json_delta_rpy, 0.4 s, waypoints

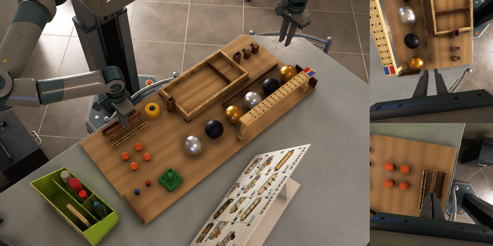R 471 -281 965, 0 0 -100, -100 1 0, 4. L 646 404 1074, 0 0 -100, -100 1 0, 20. Base. Camera 1197 -598 2181, -40 34 -85, 65 76 0

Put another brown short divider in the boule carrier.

{"right": {"position": {"x": 6.1, "y": 49.6, "z": 54.8}, "rotation": {"roll": -0.7, "pitch": -0.1, "yaw": 9.7}, "grip": 0.00}, "left": {"position": {"x": 0.1, "y": 0.5, "z": -0.4}}}
